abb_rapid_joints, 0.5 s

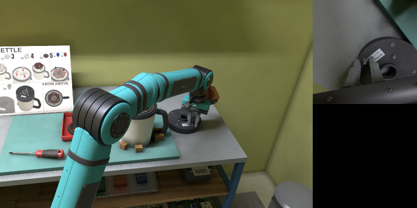R joints 71 22 83 0 74 -16, 327 -767 44, 0 0 -100, 82 58 0, 21. Base. Camera -412 10 811, 67 -51 -54, -57 -82 7
MoveAbsJ [70.9,22.3,83.0,0.1,74.4,-16.1], vmax, fine, tool0;
g_MoveTo 21.0;
Set_base [0.0,0.0,0.0];

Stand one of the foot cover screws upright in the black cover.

MoveAbsJ [70.8,22.4,83.1,0.1,74.3,-16.1], vmax, fine, tool0;
g_MoveTo 13.6;
Set_base [0.0,-0.1,0.0];
